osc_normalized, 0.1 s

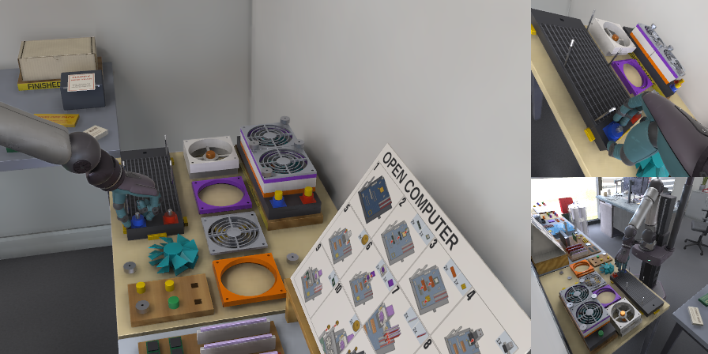R 459 82 47, -1 -1 -100, 95 31 -1, 33, tips 15 23 124, 23 71 125, 6 71 125, -10 41 66, -21 40 59. Base. Camera 245 -1001 848, 36 76 -54, 91 -41 2

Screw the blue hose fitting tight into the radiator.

[-0.002, 0.004, 0.000, 0.001, -0.002, 0.190, 0.30, 0.000, 0.000, 0.000, 0.000, 0.000, 0.000, 0.000, 0.000, 0.000, 0.000, 0.000, 0.000, -0.003, -0.007, 0.005, 0.000, 0.000, 0.000]
